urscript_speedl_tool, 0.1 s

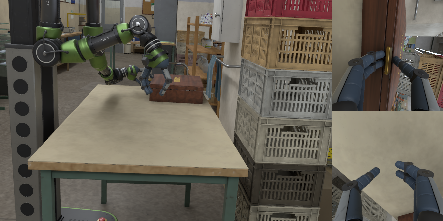R -28 254 1293, 0 100 0, -91 0 43, 34, tips 0 -26 145, 12 25 147, -12 25 146. L -80 349 2105, 89 35 28, 37 -93 -1, 17, tips 0 19 146, 12 -15 147, -12 -15 147. Base. Camera 1286, 1 25 97, 100 -5 0

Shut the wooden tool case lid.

speedl(in_tool([0.000, 0.000, 0.000, 0.00, 0.00, 0.00]), a=5) # right
rq_move(186) # right
set_thumb([0.000, 0.000, 0.000]) # right
set_index([0.000, 0.000, 0.000]) # right
set_middle([0.000, 0.000, 0.000]) # right
speedl(in_tool([-0.002, -0.016, 0.002, 0.00, 0.00, 0.00]), a=5) # left
rq_move(225) # left
set_thumb([0.000, 0.000, 0.000]) # left
set_index([0.000, 0.000, 0.000]) # left
set_middle([0.000, 0.000, 0.000]) # left
set_base([0.000, 0.000, 0.00])
